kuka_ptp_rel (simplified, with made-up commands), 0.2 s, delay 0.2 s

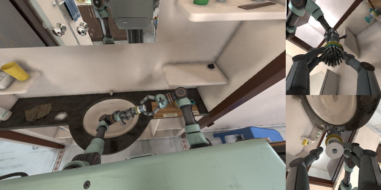R joints 3 8 100 76 -96 162, 424 -62 1038, -4 92 -39, -86 -23 -45, 52, tips 0 -35 145, 12 34 147, -12 34 147. L joints 10 -2 53 109 -99 -167, 422 2 1009, 0 -92 39, 78 -24 -58, 39, tips 0 28 145, 12 -28 146, -12 -27 146. Torso joints 853. Base. Camera 125 -10 1604, 57 -8 -82, -14 -99 0

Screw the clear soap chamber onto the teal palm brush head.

R: PTP_REL {A1 0.01, A2 0.05, A3 -0.04, A4 0.09, A5 0.06, A6 -2.70}
R: GRIP(57.5)
L: PTP_REL {A1 -0.13, A2 -0.03, A3 0.27, A4 0.12, A5 0.11, A6 2.94}
L: GRIP(23.6)
